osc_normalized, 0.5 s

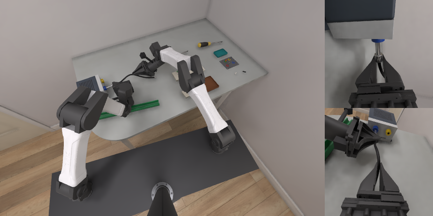R 586 -16 92, 1 86 -52, 98 10 18, 7. L 566 117 60, 97 12 -21, 20 8 98, 16. Camera 15 -19 687, 44 -13 -89, -29 -96 0

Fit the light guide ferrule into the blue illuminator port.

[-0.001, 0.004, -0.013, -0.001, 0.008, -0.002, 0.86, -0.008, -0.002, 0.000, -0.004, -0.005, -0.038, 0.84]
